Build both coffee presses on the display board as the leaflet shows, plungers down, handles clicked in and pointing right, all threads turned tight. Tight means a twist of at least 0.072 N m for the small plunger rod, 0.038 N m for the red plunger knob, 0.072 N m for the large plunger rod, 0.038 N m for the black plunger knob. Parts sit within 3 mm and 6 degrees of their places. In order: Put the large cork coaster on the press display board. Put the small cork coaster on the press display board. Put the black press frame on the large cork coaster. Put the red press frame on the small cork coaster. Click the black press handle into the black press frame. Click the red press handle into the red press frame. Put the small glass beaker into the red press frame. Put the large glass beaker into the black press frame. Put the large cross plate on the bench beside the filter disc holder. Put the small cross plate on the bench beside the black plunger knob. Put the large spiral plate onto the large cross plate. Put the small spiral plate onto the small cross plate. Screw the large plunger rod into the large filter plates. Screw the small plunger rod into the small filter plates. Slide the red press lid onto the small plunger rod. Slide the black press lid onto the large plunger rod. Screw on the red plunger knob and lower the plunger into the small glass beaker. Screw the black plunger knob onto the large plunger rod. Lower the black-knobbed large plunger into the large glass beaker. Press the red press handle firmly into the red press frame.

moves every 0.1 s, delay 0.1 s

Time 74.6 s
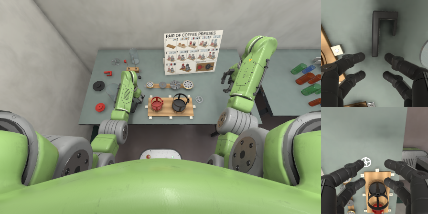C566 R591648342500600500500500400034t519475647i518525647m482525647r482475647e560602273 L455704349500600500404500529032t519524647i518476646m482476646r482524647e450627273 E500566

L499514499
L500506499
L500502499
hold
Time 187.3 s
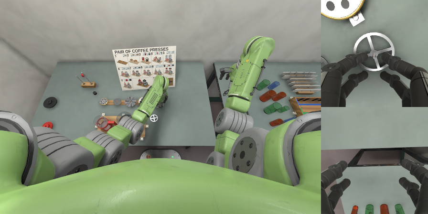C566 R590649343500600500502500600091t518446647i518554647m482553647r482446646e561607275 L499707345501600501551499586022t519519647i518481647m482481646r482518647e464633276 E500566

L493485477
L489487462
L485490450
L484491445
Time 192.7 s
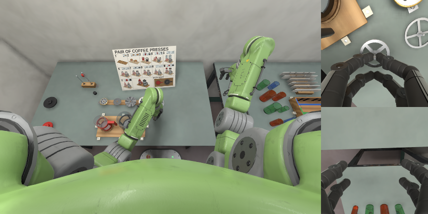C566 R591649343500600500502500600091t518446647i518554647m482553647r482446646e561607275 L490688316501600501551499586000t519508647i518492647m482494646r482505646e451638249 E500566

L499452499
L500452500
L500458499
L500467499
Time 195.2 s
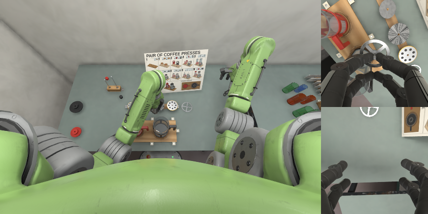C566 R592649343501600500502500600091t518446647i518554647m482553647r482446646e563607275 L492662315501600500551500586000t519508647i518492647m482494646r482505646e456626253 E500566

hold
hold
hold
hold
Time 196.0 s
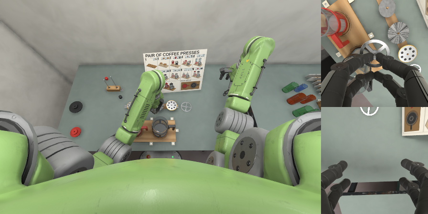C566 R591649343500600500502500600091t518446647i518554647m482553647r482446646e561607275 L490662316500600500551500586000t519508647i518492647m482494646r482505646e454626253 E500566

R477510498500479500500 L477514515e496503503
R465515498500470500500 L466520521e495503504
R459516498500464500500 L462523523e495504505
R456519497500461500500 L460524524
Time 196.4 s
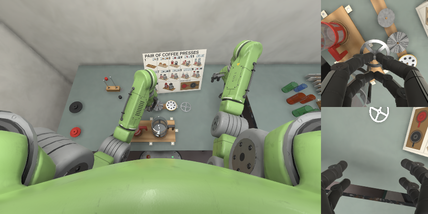C566 R581654343500600500470500596091t518446647i518554647m482553647r482446646e557609273 L480668322500600499551501586000t519508647i518492647m482494646r482505646e452628254 E500566

R457519497500461500500 L462522524
R458520497500461501500 L468518520
R458520498500460501500 L473515516
R458520498500460501500 L471515515
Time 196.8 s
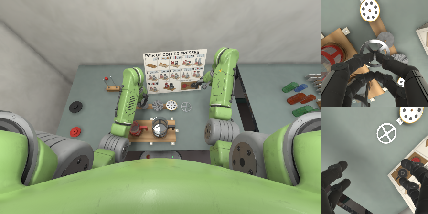C566 R564662343500600500424501565091t518446647i518554647m482554647r482446646e551612268 L467676332501600499551500586000t519508647i518492647m482494646r482505646e451630258 E500566

R457520497500461501500 L466518515
R457519497500461501500 L461521513
R457519497500461501500e490502496 L460521509501499501500
R458519497501461500500e490500498 L465518504
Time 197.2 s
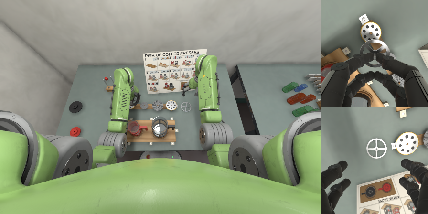C566 R546670342500600499401500513091t518446647i518554647m482554647r482446646e547615266 L452684338500600499551500586000t519508647i518492647m482494646r482505646e449631261 E500566

R458519497501461500500 L470515500
R458519497500461501500 L468518498
R458519497500461501500 L461521498
R459519498500461501500 L457525498
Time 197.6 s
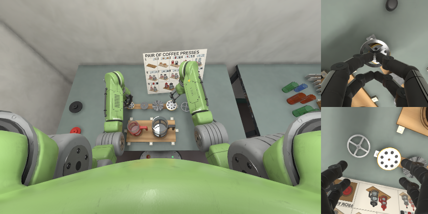C566 R529678342501600499409500458091t518446647i518554647m482554647r482446646e543616266 L439692339500600500551500586000t519508647i518492647m482494646r482505646e446633262 E500566

R458520498501461501500 L457525498
R458519498501461501500 L462523498
R458519497500461501500 L470518498
R459519497500461501500 L483509498
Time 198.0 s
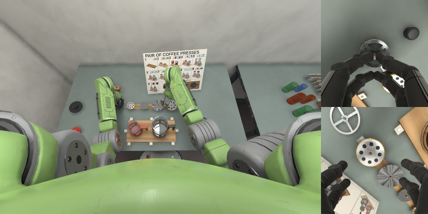C566 R512687341501600499445500416091t518446647i518554647m482554647r482446646e538617268 L422702338500600500551500586000t519508647i518492647m482494646r482505646e443634263 E500566

R461519498501462501500 L494503498
R467516498501468501500
R475511498501476501500
R486505498500486501500
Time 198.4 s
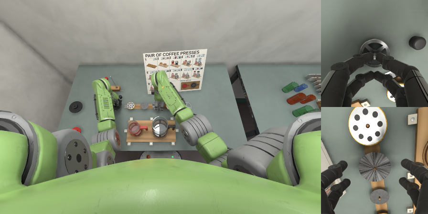C566 R496694340501600499492500400091t518446647i518554647m482554647r482446646e531618273 L419704338500600500551500586000t519508647i518492647m482494646r482505646e442635264 E500566

hold
hold
R502500499
hold
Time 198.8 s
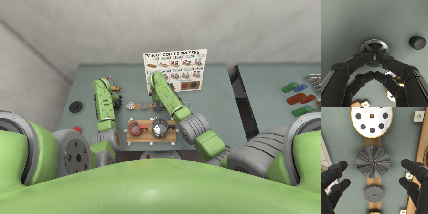C566 R494695340500600499500499400091t518446647i518554647m482554647r482446646e529618274 L419704338500600500551500586000t519508647i518492647m482494646r482505646e442635264 E500566

hold
R502499499
L502498499
hold
hold
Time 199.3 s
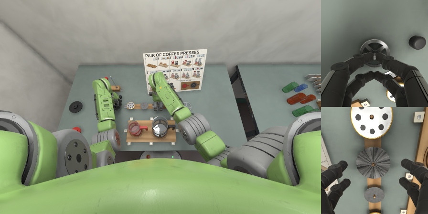C566 R494695340500600499500499400091t518446647i518554647m482554647r482446646e530618274 L419704338500600500551500586000t519508647i518492647m482494646r482505646e442635264 E500566

hold
R500511500 L499506500500500499500i500513495r500491496
R499522501501500500500 L498512501
R499530500 L498513500
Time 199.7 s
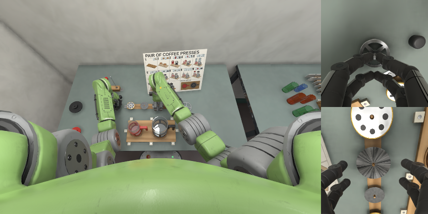C566 R494697341500600499500499400091t518446647i518554647m482554647r482446646e529618274 L419705338500600500551500586000t519508647i518492647m482494646r482505646e441635264 E500566

R499529501 L500508500t500493497i500509496m500506497r500493497
R500524499 L501504499t500498499i500503499m500502499r500498499
R501514499t500502500i500498500m500499500r500502500 Lt500501500i500499500m500499500r500501500
R501507498 L501499498t500501500i500499500m500499500
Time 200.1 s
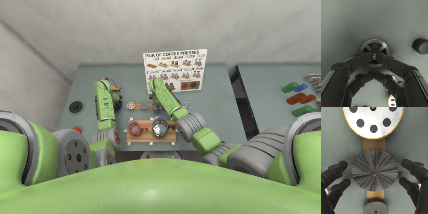C566 R493708341500600500500500400091t518446647i518554647m482554647r482446646e528621276 L419709338501600500551500586001t519508647i518491648m482493646r482506646e441635265 E500566

Rt500503500m500498500r500503500 Lt500502500i500498500m500498500r500502500
Rm500498500r500503500 Lt500502500i500498500m500498500r500502500
Rt500506500i500493500m500492500r500508500 Lt500505499i500494499m500495500r500506500
Rt500499500i500500499m500499500r500501500 Lt500508499i500491499m500490500r500510500
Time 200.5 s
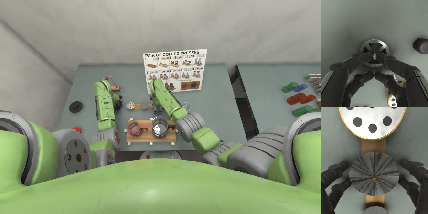C566 R493710341500600500500500400087t518449646i518552647m482552647r482449646e528622277 L419709338501600500551500586006t519511647i518489648m482491646r482508646e441635265 E500566

Rt500503500i500494500m500494500r500507500 Li500493499r500509500
Rt500499500i500499500m500499500r500499500 Lt500504500
Rt500501500i500496500m500497500r500504500 L501497499m500497501r500503501
R501499499t500505500i500491500m500491500r500509500 L501491499
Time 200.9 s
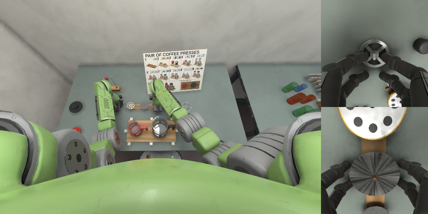C566 R493710341500600500500500400080t518452647i518547647m482547647r482454646e528622276 L419709338501600500551500586021t519519646i518481647m482482646r482517646e441635265 E500566

Rt500504500i500497500m500497500r500502500 L500483499t500503500i500497500m500497500r500504500
Ri500496500m500496500r500504500 L495469501t500509500i500492500m500492500r500509500
Rt500501500i500502500m500502500r500497500 L491457502t500514500i500486500m500486500r500514500
L487446503t500516500i500483500m500483500r500517500
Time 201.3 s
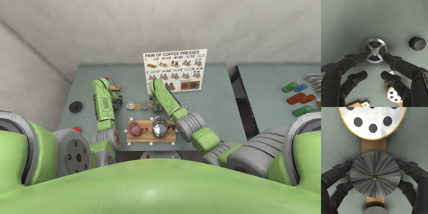C566 R493710341500600500500500400071t518455647i518542647m482542647r482459647e528622276 L418702338501600500551499586029t519522646i518478647m482478646r482522647e441634264 E500566

L484440504t500514500i500484500m500484500r500516500
L482436505t500509500
L482437505
L482436505
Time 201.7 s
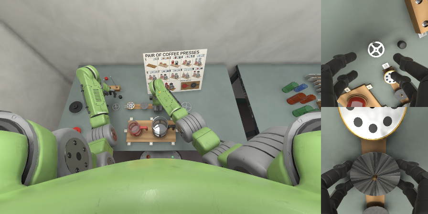C566 R493710341500600500500500400072t518456647i518544647m482543647r482457647e528622277 L412679340501600501551499586064t519540647i518460647m482460647r482540647e438628268 E500566

L483438505
L486446504
L490460502
Re500501501 L495477500e497476505
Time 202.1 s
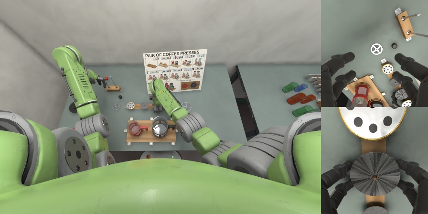C566 R493710341500600500500500400072t518456647i518544647m482543647r482457647e528622276 L405655342501600501551499586068t519542647i518458647m482458647r482542647e434615274 E500566

Le499485501
hold
hold
hold
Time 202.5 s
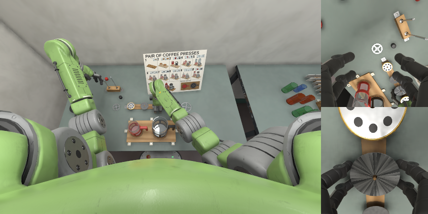C566 R493711341500600500500500400072t518456647i518544647m482543647r482457647e528623276 L403650343501600500551500586068t519542647i518458647m482458647r482542647e433610275 E500566

hold
R501493499e500501501 L514508499500497501500e506504497
R501486499 L528518498500493501500e512511492
R504480499 L541527497500491500500
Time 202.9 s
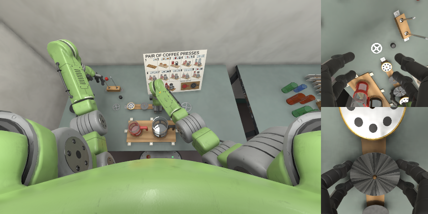C566 R494710341500600500500500400072t518456647i518544647m482543647r482457647e528623276 L407653343500600500548500588068t519542647i518458647m482458647r482542647e434611274 E500566

R510478498 L548532497500489500500
R525482499 L553535497500488500500
R541489498 L553536497500488500500
R553494498 L552536498501488500500
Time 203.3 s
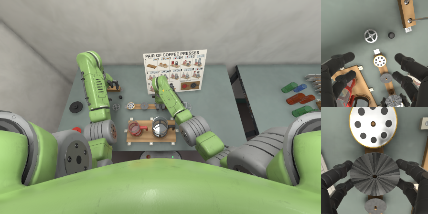C566 R500702341500600501500501400072t518456647i518544647m482543647r482457647e531622273 L426666342500600500534501594068t519542647i518458647m482458647r482542647e441620270 E500566

R558495498 L552536498501488499500
R559496498 L552535497500488499500
R557497498 L551535497500488500500
R547497499 L552535498501487500500
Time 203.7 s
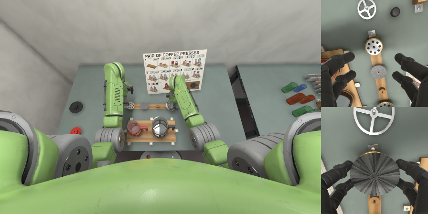C566 R523700340499600500500500400072t518456647i518544647m482544647r482457647e540623267 L446681341500600499518501598068t519542647i518458647m482458647r482542647e447628265 E500566

R535497499 L550534498501488499500
R519499499 L541529498501490499500
R507499499500500500500 L531522498501492499500
L517511499
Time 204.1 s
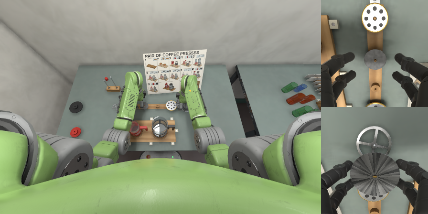C566 R535700340500600500500500400072t518456647i518544647m482544647r482457647e544623264 L465694341499600500502500600068t519542647i518458647m482458647r482542647e451633265 E500566

hold
hold
L499499499
hold
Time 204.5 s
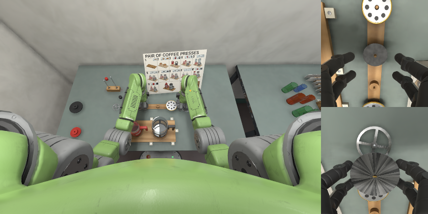C566 R535699340499600500500500400072t518456647i518544647m482543647r482457647e544623264 L468696341500600500500500600068t519542647i518458647m482458647r482542647e452634265 E500566

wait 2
R499500499 L499500499
hold
R499499499
hold
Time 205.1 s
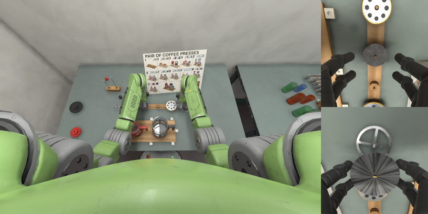C566 R535700340499600500500500400072t518456647i518544647m482544647r482457647e544623264 L468696341500600500500500600068t519542647i518458647m482458647r482542647e452634265 E500566

hold
hold
R512508500e503508501 Le500506502
R524516500
R528522499500500499500
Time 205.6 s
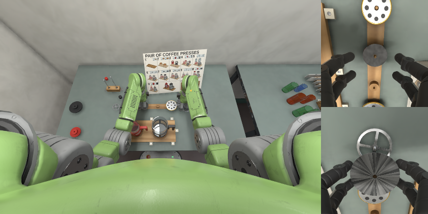C566 R538700340499600500500500400072t518456647i518544647m482544647r482457647e544623264 L468695341500600500500500600068t519542647i518458647m482458647r482542647e452633265 E500566

R524520500 L500498500
R514518499
R505514499
R500507499
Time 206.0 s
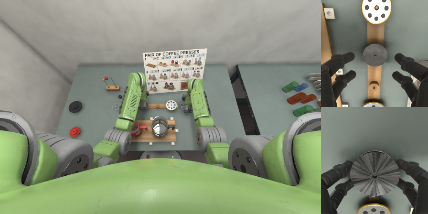C566 R546708340500600500500500400072t518456647i518544647m482544647r482457647e546626265 L468695341500600500500500600068t519542647i518458647m482458647r482542647e452634265 E500566

hold
R500499499
hold
Rt500497500i500503500m500503500r500497500 L500501499
Rt500492500i500508500m500509500r500491500 L500511500
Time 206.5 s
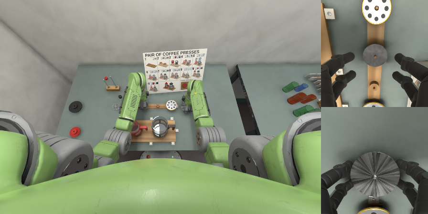C566 R546709340500600500500500400072t518456647i518544647m482544647r482457647e546626265 L468695341500600500500500600068t519542647i518458647m482458647r482542647e452634265 E500566

Rt500491500i500510500m500510500r500490500 L500522500
L501529500
L501529500500500500500
L500523499
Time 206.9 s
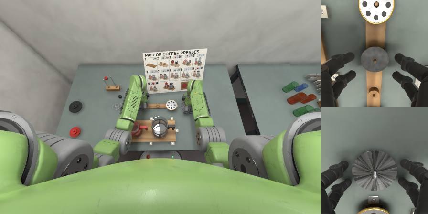C566 R546709340500600500500500400090t518447647i518553647m482553647r482447647e546626265 L468702341500600500500500600068t519542647i518458647m482458647r482542647e452635265 E500566

L499515499t500498500i500502500m500502500r500498500
R500499499 L500506499t500496500i500505500m500505500r500495500
Lt500498500i500502500m500502500r500498500
Lt500497500i500504500m500504500r500496500
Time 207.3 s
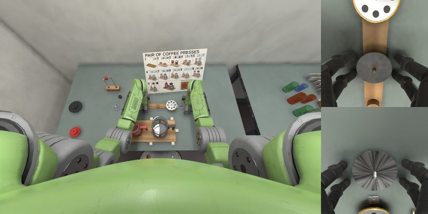C566 R546709340500600500500500400091t518447647i518554647m482554647r482446647e546626265 L468709341500600500500500600064t519540647i518460647m482460647r482540647e453636266 E500566

R500498499 Li500502500m500502500r500498500
R500491499 Lt500496499i500506499m500506499r500494499
R498484500t500501500i500499500m500499500r500501500 Lt500498500i500502500m500502500r500498500
R486478500 Lt500497500i500504500m500504500r500496500
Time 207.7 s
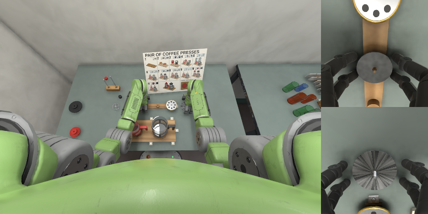C566 R546708340500600500500500400092t518447647i518554647m482554647r482446647e546626265 L468709341500600500500500600057t519537646i518464647m482464646r482536647e453636266 E500566

R472476500 Lt500494500i500508499m500508499r500492499
R454477499499500500500i500499500 L499500499t500500501i500501500m500501500r500499500
R443477499 Lt500496499i500505499m500505499r500495499
R446481500 Lt500498500i500501501m500501501r500499501
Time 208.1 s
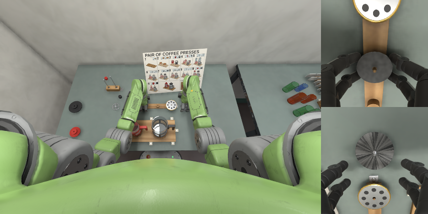C566 R536699340500600500500500400090t518447647i518553647m482553647r482447647e544624265 L468709341500600500500500600047t519532646i518469646m482470646r482530646e452636266 E500566

R457485499 Li500504500m500503500r500496500
R475492499 Lt500494499i500508499m500508499r500492499
R491496499 Lt500499500i500499500m500499500r500501500
hold
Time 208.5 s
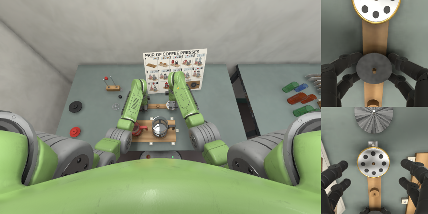C566 R518693340501600500500500400090t518447647i518553647m482553647r482447647e539622267 L468710341500600500500500600040t519529646i518473646m482473646r482527646e453636266 E500566

L501499499t500503501i500496501m500496501
Lt500501500
hold
hold
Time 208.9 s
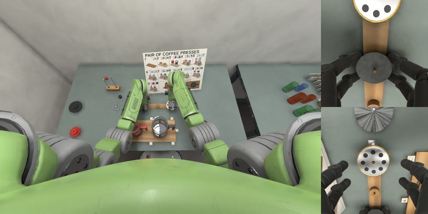C566 R518693340500600500500500400090t518447647i518553647m482553647r482447647e539622267 L468709341500600500500500600044t519530646i518470647m482470647r482530646e453636266 E500566

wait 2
L500493499
L499485499
L495479500500499500500
L488478500500496500500
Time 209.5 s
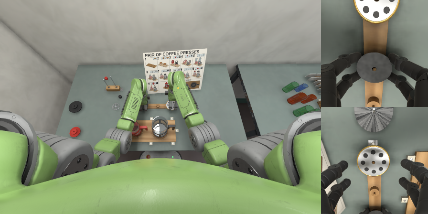C566 R518693340500600500500500400090t518447647i518553647m482553647r482447647e539622267 L468707341500600500500500600044t519530646i518470647m482470647r482530646e453636265 E500566

L471483501500490500500
L454489502500485500500
L442494503499482501500
L438496504499481501500
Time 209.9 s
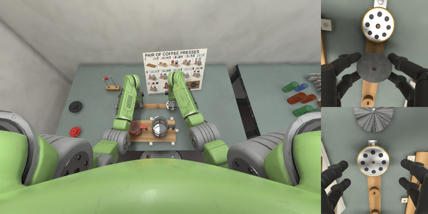C566 R518693340500600500500500400090t518447647i518553647m482553647r482447647e539622267 L457700342501600500487500599044t519530646i518470647m482470647r482530646e450635265 E500566

L438497504500480501500
L440496503500480501500
L450496502500484501500
L462497501500488501500
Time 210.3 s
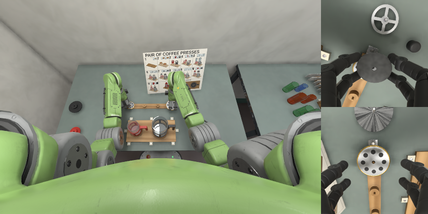C566 R518693340500600500500500400090t518447647i518553647m482553647r482447647e539622267 L432699344500600499460501592044t519530646i518470647m482470647r482530646e444634267 E500566

L479498501500493501500
hold
hold
hold
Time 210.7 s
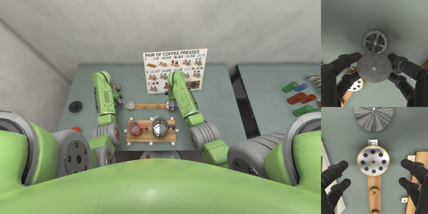C566 R518693340500600500500500400090t518447647i518553647m482553647r482447647e540622267 L421698344500600499450501587044t519530646i518470647m482470647r482530646e441633270 E500566

hold
hold
L501499499
L502499499
hold
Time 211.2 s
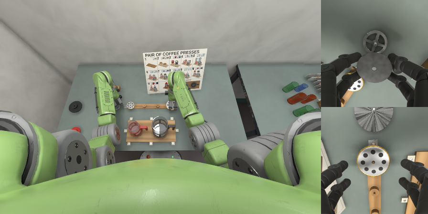C566 R518693340500600500500500400090t518447647i518553647m482553647r482447647e539622267 L422698344500600499450501587044t519530646i518470647m482470647r482530646e441633270 E500566

hold
hold
L492508494501500500500
L484517490
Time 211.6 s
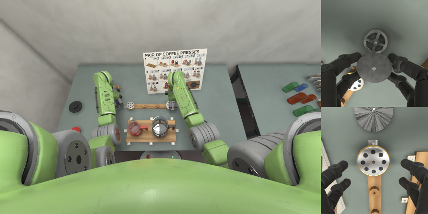C566 R518693340500600500500500400090t518447647i518553647m482553647r482447647e539622267 L422698344500600499450501587044t519530646i518470647m482470647r482530646e441633270 E500566

L483523489
L485521493501500500500
L492517495
L498512497
